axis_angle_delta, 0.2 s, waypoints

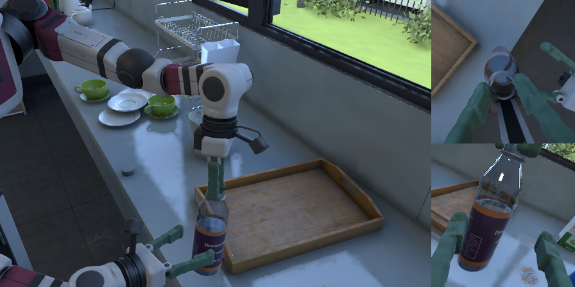R 553 -49 211, 58 80 -15, 82 -57 12, 85. L 582 28 303, 0 -17 -99, 6 -98 17, 29. Camera 728 -534 794, -21 81 -55, 97 26 1

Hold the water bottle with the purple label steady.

right position: 0.0 0.1 0.0; rotation: -0.85 -0.53 0.09 0.2
left position: 0.6 -0.2 0.2; rotation: -0.08 -0.43 0.90 1.5; gripper: 0.0
